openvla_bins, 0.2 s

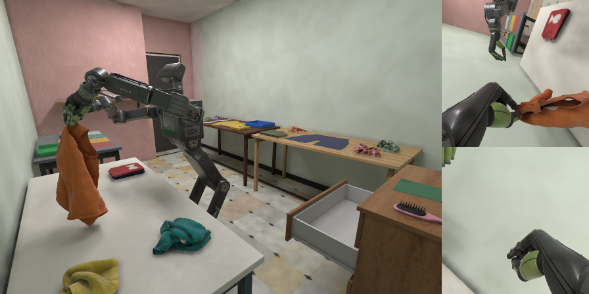R -783 -125 1107, -38 89 -25, -50 -42 -76, 0, tips 12 45 119, 25 51 126, 3 51 126, -13 51 122, -28 53 110. L -589 -93 852, -45 89 -12, 60 20 -78, 0, tips 15 -41 125, 16 -56 127, 6 -45 63, -10 -43 56, -22 -42 51. Base. Camera 1370, -2 -96 -27

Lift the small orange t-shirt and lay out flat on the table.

128 128 128 128 128 128 0 128 128 128 127 127 127 128 128 128 128 128 128 128 128 128 128 128 128 128 128 128 0 128 128 128 128 128 128 128 128 128 128 128 128 128 128 128 128 128 128
